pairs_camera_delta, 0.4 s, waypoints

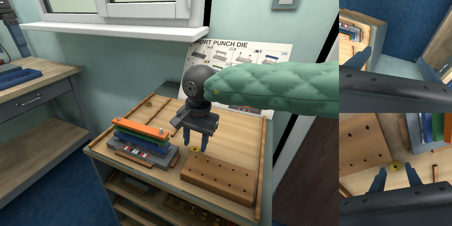R 80 98 536, 3 83 56, -85 -28 45, 46. L -427 -168 457, 3 83 56, -93 -19 32, 110. Base. Camera 431, -3 -83 -56

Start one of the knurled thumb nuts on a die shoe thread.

R: position x=+1 y=+17 z=+11 | L: position x=+1 y=+0 z=+0 rotation rx=+0.1 ry=+0.0 rz=+0.0 | base forward=+0 left=+1 turn_left=+0.0
